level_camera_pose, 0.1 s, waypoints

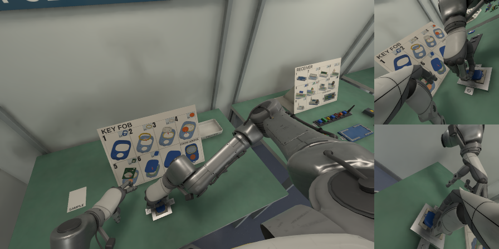R -114 700 216, -1 100 0, -93 -1 -37, 0, tips 19 45 119, 20 56 120, 7 47 73, -11 44 65. L -237 658 208, 5 98 20, -23 21 -95, 104, tips 9 10 133, 26 -113 135, 6 -113 135, -10 -43 72. Base. Camera 1522, 0 72 70, 100 0 0
R471675304499600500407499463000t500500500i500500500m500500500r500500500 L441664302505598520477521405104t500500500i500500500m500500500r500500500 B500500500

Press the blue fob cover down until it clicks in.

R471676304499600500407499464000t499501500i500499500m500500498r500501499 L441665302
